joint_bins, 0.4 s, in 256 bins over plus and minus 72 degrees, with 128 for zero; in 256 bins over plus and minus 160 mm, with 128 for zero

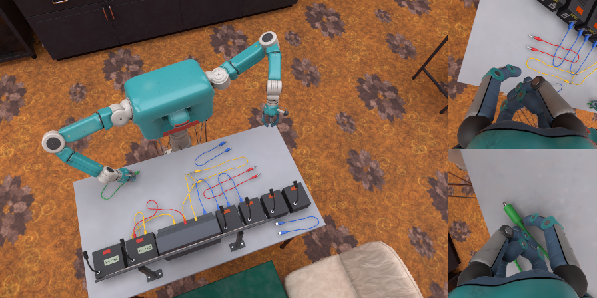R joints 30 99 -76 129 -74 39 -89, 197 -349 15, -16 48 -87, 26 -83 -50, 0, tips 0 18 96, 12 0 123, 0 -16 68, -12 0 123. L joints 81 118 -72 129 -71 63 6, 361 415 293, 38 -17 -91, 82 -38 42, 0, tips 0 -18 96, 12 0 123, 0 16 67, -12 0 123. Torso joints 501. Base. Camera 1033 -185 1659, -42 21 -88, 42 91 1

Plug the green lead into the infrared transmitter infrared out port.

128 127 128 128 128 128 128 0 128 128 128 127 128 129 128 128 128 128 128 128 128 128 128 128 128 128 128 0 128 128 128 128 128 128 128 128 128 128 128 128 128 128 128 128
